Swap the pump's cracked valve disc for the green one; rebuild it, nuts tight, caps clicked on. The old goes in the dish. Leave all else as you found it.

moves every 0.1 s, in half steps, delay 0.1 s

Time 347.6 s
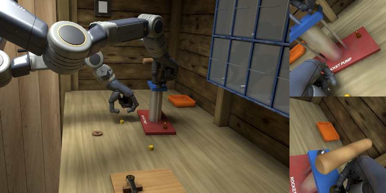C516 R516552476495600501565502576001t518534607i519557609m507543567r490540559l479539554e456514394 L483582481500600500405500468015t518474606i518431608m507457574r490460566l479461560e389537439

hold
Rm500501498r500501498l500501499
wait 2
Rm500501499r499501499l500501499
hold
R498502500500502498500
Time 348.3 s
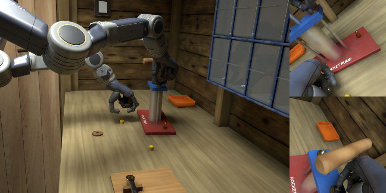C516 R516552476495600501565502576002t518534607i519557609m507545563r490542556l478542551e456514394 L483582481500600500405500468015t518474606i518431608m507457574r490460566l479461560e389537439

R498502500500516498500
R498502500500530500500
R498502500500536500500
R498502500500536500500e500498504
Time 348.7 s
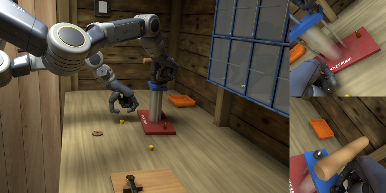C516 R516552476496600502577502563002t518534607i519557609m507545563r489542556l478542551e455515394 L483582481500600500405500468015t518474606i518431608m507457574r490460566l479461560e389537439

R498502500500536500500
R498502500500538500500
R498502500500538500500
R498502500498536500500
